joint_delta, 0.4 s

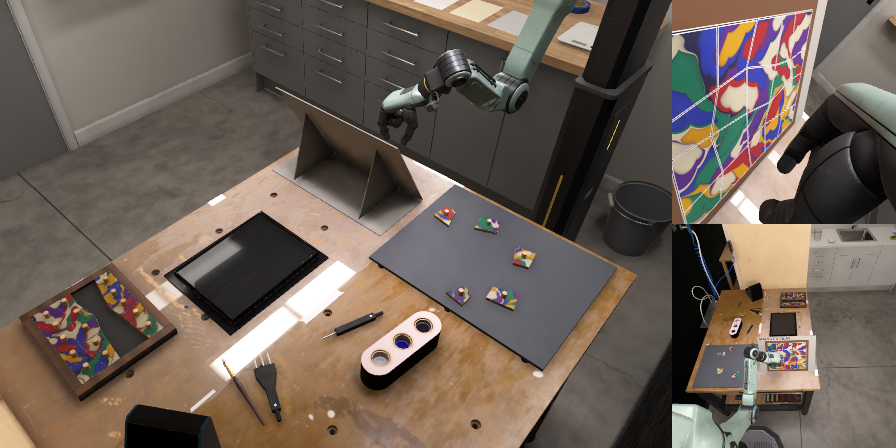R joints -88 24 105 -38 -110 52, 216 543 159, 1 0 -100, 96 28 1, 17, tips 19 31 148, 20 82 150, 8 53 89, -13 49 80. Torso joints 705. Base. Camera -543 1549 1027, 51 -51 -69, -71 -70 0

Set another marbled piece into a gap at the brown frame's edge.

R393490508535530457501t500500500i500500499m500500500r500500500 B500500500
